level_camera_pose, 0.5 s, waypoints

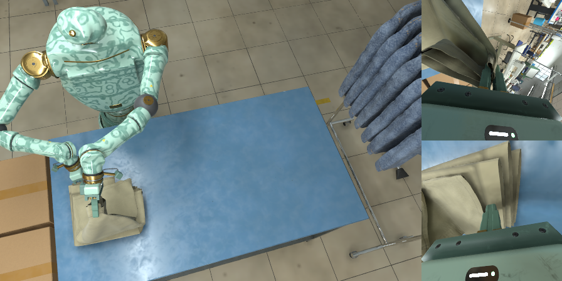R -469 1437 435, 26 88 -39, -24 45 86, 0. L -341 1179 254, 1 64 -77, 15 -76 -63, 6. Base. Camera 1497, 5 91 42, 100 -6 0
R383859359526588461476545586000 L415795314501564423515424437006 B500500500

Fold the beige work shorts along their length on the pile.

R383854358525589463476543587005 L415795314502564423514424437006
